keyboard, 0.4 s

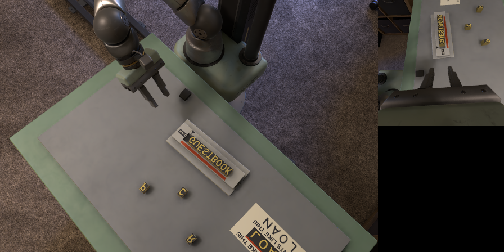R -80 770 387, 42 82 -38, -67 0 -74, 34. Base. Camera 1747, 0 93 37, 100 0 0

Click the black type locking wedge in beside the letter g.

> d13 f2 w14 k1 e15
